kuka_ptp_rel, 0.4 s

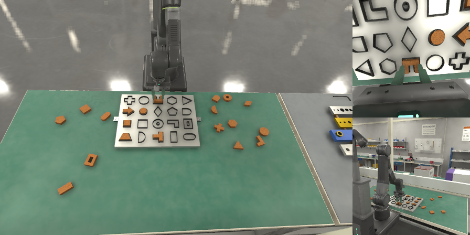R joints -6 16 131 0 33 7, 289 -41 57, 0 0 -100, 0 -100 0, 35. Torso joints 421. Base. Camera 1004 -47 853, -59 9 -80, 6 100 7

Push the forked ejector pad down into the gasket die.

PTP_REL {A1 0.03, A2 0.91, A3 0.23, A4 -0.01, A5 -1.13, A6 -0.02}
GRIP(25.5)
